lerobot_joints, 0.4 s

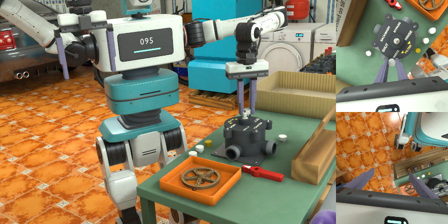R joints -9 132 45 121 -39 91 -128, 290 -234 308, 0 0 -100, 0 100 0, 128. L joints 106 58 -101 119 98 -88 -140, 393 246 113, 0 0 -100, -34 -94 0, 25. Torso joints 360. Camera 1325 -416 528, -87 35 -34, 40 91 -7
{"right_j1.pos": -8.6, "right_j2.pos": 131.5, "right_j3.pos": 45.0, "right_j4.pos": 121.4, "right_j5.pos": -39.0, "right_j6.pos": 90.8, "right_j7.pos": -127.7, "right_grip.pos": 100, "left_j1.pos": 105.7, "left_j2.pos": 58.3, "left_j3.pos": -101.4, "left_j4.pos": 119.0, "left_j5.pos": 98.0, "left_j6.pos": -87.8, "left_j7.pos": -140.0, "left_grip.pos": 20, "t1.pos": 360.5}

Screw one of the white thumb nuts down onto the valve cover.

{"right_j1.pos": -8.6, "right_j2.pos": 131.5, "right_j3.pos": 45.0, "right_j4.pos": 121.5, "right_j5.pos": -39.0, "right_j6.pos": 90.7, "right_j7.pos": -127.7, "right_grip.pos": 100, "left_j1.pos": 105.5, "left_j2.pos": 58.4, "left_j3.pos": -101.3, "left_j4.pos": 119.0, "left_j5.pos": 97.8, "left_j6.pos": -87.8, "left_j7.pos": -155.6, "left_grip.pos": 33, "t1.pos": 361.2}
